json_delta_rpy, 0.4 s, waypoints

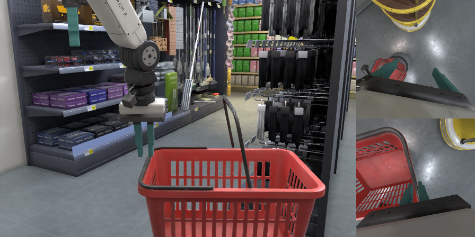R 683 57 667, 6 17 -98, -95 31 0, 17. L 521 212 956, 0 0 -100, 0 100 0, 110. Camera 544 -754 943, 27 94 -22, 96 -28 -1

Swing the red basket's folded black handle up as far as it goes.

{"right": {"position": {"x": -0.2, "y": -0.5, "z": -21.8}, "rotation": {"roll": 0.0, "pitch": 0.0, "yaw": -0.1}}, "left": {"position": {"x": 0.0, "y": -0.2, "z": 0.0}, "rotation": {"roll": 0.0, "pitch": -0.1, "yaw": 0.0}}}
